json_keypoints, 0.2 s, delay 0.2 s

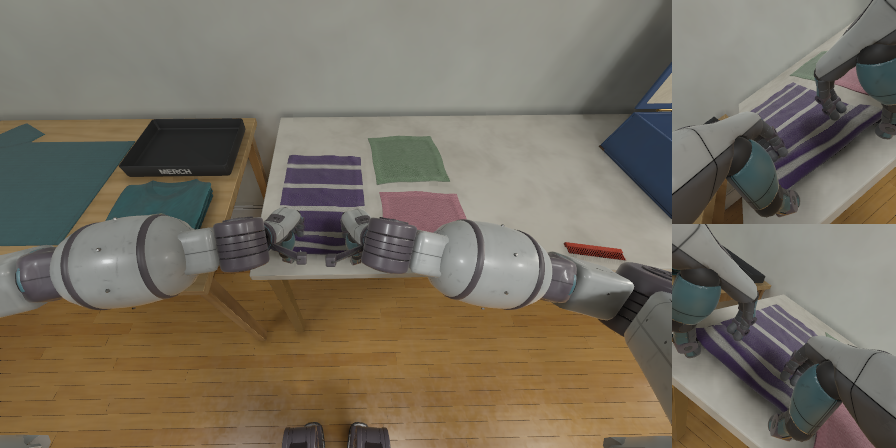R 532 -42 47, 6 4 -100, 99 16 6, 60, tips 22 19 153, 30 98 155, 6 99 155. L 537 115 48, 6 -4 -100, -99 14 -7, 60, tips 22 -18 153, 30 -98 155, 6 -100 155. Base. Head 0 54. Camera 192 0 624, 58 0 -81, 0 -100 0
{"right": {"points": [525.7, -46.1, 166.8, 493.0, -47.9, 44.7, 571.6, -35.5, 49.5], "thumb": [21.5, 18.6, 153.3], "index": [29.9, 98.0, 154.7], "middle": [6.1, 99.3, 154.7]}, "left": {"points": [529.3, 119.4, 167.8, 497.3, 120.4, 45.3, 576.7, 109.4, 50.8], "thumb": [21.5, -18.4, 153.5], "index": [29.9, -97.8, 154.7], "middle": [5.8, -100.3, 154.8]}, "base": [0.0, 0.0, 0.000], "head": [0.001, 0.950]}

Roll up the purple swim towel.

{"right": {"points": [521.1, -54.9, 166.4, 495.1, -54.6, 44.4, 562.5, -46.5, 49.1], "thumb": [21.5, 24.2, 153.3], "index": [29.9, 90.8, 154.8], "middle": [6.1, 91.7, 154.7]}, "left": {"points": [531.5, 126.6, 167.2, 506.7, 125.9, 45.0, 574.2, 119.1, 50.3], "thumb": [21.6, -23.8, 153.5], "index": [29.9, -91.0, 154.7], "middle": [5.8, -92.4, 154.8]}, "head": [0.001, 0.952]}
